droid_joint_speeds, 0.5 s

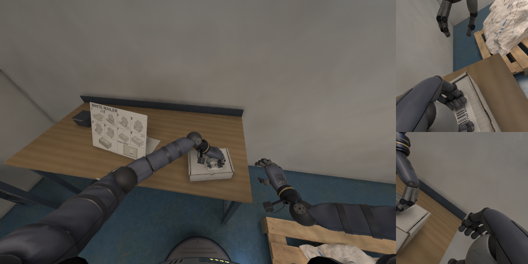R joints 59 76 -120 123 -55 -56 132, 432 -292 946, 56 13 -82, 82 6 57, 51, tips 15 14 125, 21 80 126, 4 80 126, -12 81 122, -28 83 109. L joints 48 8 -65 70 72 -60 -37, 496 -92 889, -10 -2 -100, -11 99 -1, 32, tips 15 -23 124, 21 -71 126, 4 -69 124, -13 -72 121, -28 -74 109. Torso joints 816. Base. Head 0 46. Camera 129 0 1529, 70 0 -72, 0 -100 0

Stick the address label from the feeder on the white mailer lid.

[0.00, -0.01, 0.00, 0.00, 0.00, -0.01, 0.00, 0.46, 0.000, 0.000, 0.000, 0.000, 0.000, 0.000, 0.000, 0.000, 0.000, 0.000, 0.000, 0.000, 0.000, 0.000, 0.000, 0.02, 0.10, 0.02, 0.19, -0.04, -0.05, 0.16, 0.42, -0.001, 0.029, 0.001, 0.000, -0.026, 0.000, -0.002, -0.034, 0.002, 0.000, -0.020, 0.001, 0.000, -0.025, 0.000, 0.000, 0.000, 0.000, 0.000, 0.00, 0.00]
